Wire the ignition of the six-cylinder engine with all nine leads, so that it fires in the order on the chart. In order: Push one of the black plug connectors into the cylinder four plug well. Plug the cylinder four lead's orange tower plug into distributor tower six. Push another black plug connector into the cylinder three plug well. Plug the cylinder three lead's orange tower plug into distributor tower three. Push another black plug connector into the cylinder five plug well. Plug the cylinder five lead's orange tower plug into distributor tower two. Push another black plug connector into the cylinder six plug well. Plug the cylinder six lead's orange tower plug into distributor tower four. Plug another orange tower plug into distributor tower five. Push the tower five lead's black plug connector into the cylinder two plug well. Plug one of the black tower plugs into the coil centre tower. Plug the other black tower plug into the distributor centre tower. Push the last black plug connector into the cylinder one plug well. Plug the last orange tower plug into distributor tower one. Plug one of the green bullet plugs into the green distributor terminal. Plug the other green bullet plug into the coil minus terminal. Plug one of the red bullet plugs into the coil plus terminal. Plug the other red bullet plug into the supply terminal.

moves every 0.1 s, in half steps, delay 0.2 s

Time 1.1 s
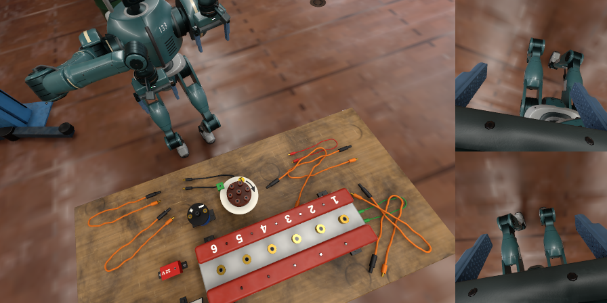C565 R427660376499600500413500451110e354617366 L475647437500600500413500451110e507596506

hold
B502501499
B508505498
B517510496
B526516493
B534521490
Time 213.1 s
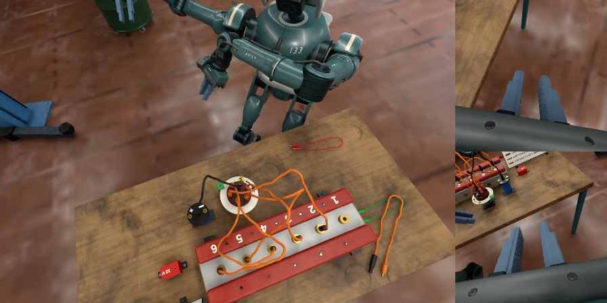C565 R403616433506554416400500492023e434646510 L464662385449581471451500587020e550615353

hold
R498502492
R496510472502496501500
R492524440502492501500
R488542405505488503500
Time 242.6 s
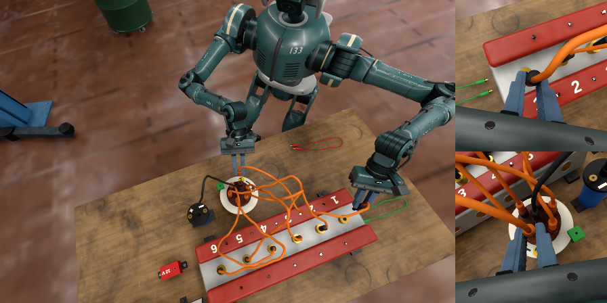C565 R497682312503573431400500496013e451667405 L589676280488583446403501523016e654642355

R500522500 L497530497
R500514500 L500518500
hold
L500502500
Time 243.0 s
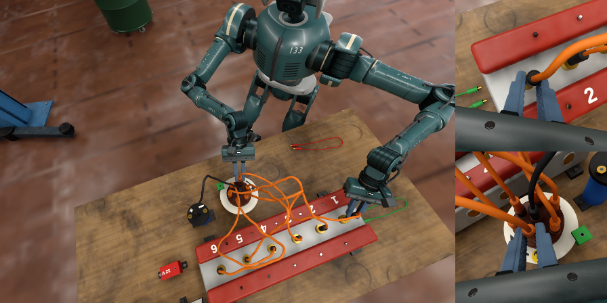C565 R498690310502573431400500496013e452670405 L588687277486583446403500526016e654643354

hold
hold
R499510498501500498500 L499510498502500501500
R499518496 L501520498
R499518496 L501520498502500501500
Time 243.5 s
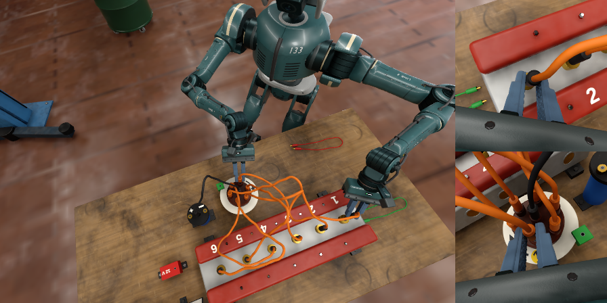C565 R498691310502573431400500496013e452670405 L588688277486583446403500526016e654643354

R499514498 L499514498
R500514500 L500512500
R500514500 L500514500
R500514500 L500510500
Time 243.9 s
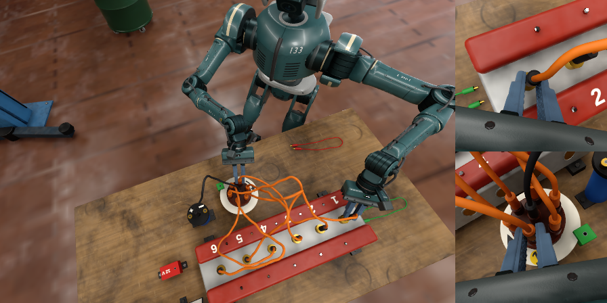C565 R498694309503573432400501496013e453672405 L588692276485583447403499526016e654644354

hold
hold
L500516500
L500530500
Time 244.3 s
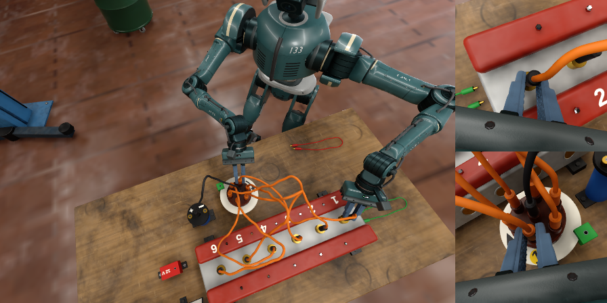C565 R498695310503573432400501496013e453673406 L589694276485583446403499526016e654644354

L500538500e495496497
L500540500
L500548500
L500552500
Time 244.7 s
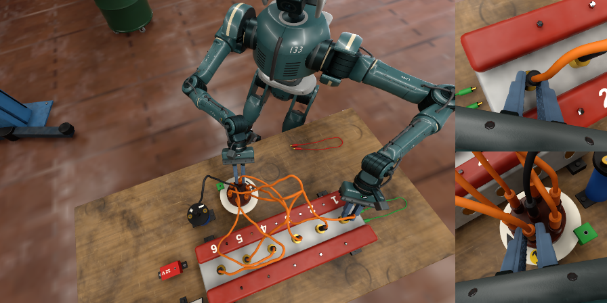C565 R498695310503572431400501496013e453673406 L589696276485582445403500526016e654644354

hold
L501538502
L501518502
L501500502
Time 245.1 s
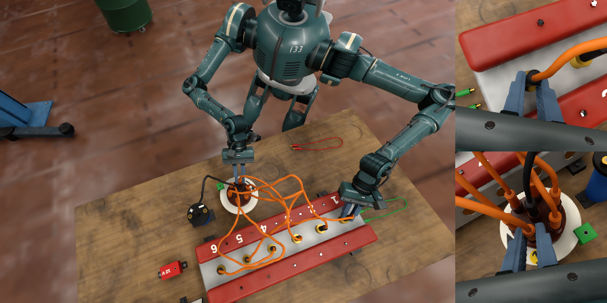C565 R498695310503572431400501496013e453673406 L588698276485581444403500525016e654644354

L501496502
hold
L499496502
hold
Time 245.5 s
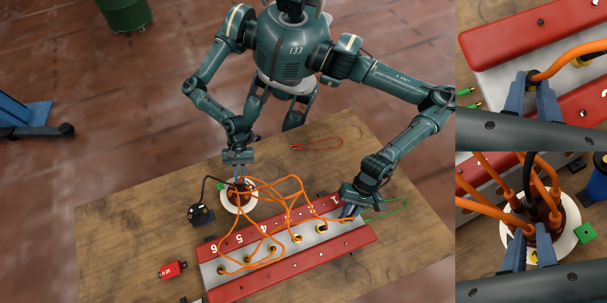C565 R498695310503573432400501496013e452673406 L588698276485583446403499526016e654644354

R499508498
R499518498 L498500501
R499530496 L498504501
R499540496
R499546496
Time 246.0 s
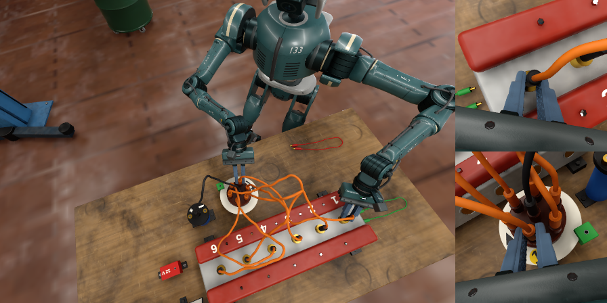C565 R498696310503572431400501496013e453673406 L588698276485583446403499526016e653644354

R499540496
R499536496
R499520496
R499502496
R499498496 L500504500
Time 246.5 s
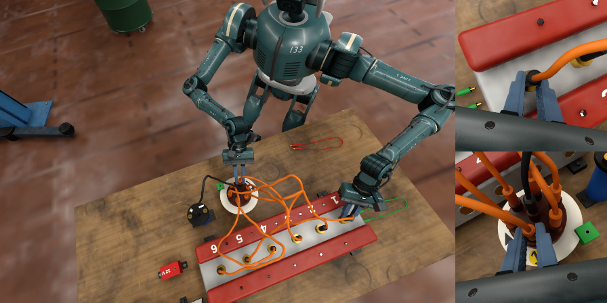C565 R498697310503571430400500496013e452675407 L588698276485583446403499526016e653644354

hold
R499498498
hold
hold
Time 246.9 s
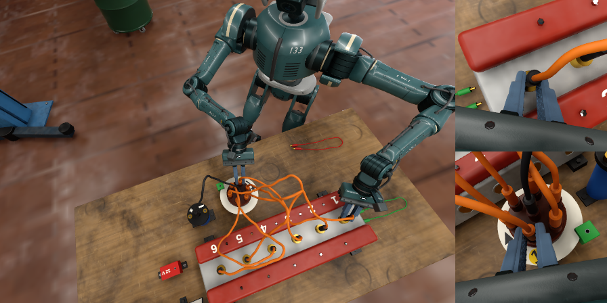C565 R498697310503573432400501496013e453674406 L588698276485583446403499526016e653644354

R499502498
R499504498500500500510 L500504500502500499510
R499506498
hold
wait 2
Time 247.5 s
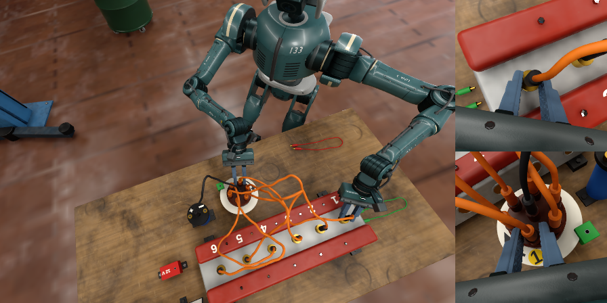C565 R498698309503573432400501496023e453674406 L588698276485583447403499526026e653644354

R499496504 L501496504
R498490509 L503490510
R498482520 L504480520
R498474528e480486510 L506472527
R499462538 L511460536
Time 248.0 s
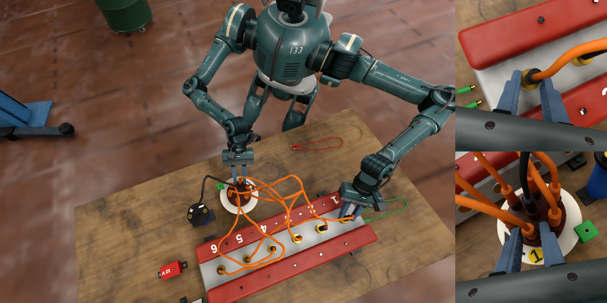C565 R498697310503573432400501496023e452674406 L589697277485583447403499526026e654644354

R497454547 L513448542
R490454555502502499500 L513438548
R478456559502504499500 L513432550
R461466564504506499500 L514430552
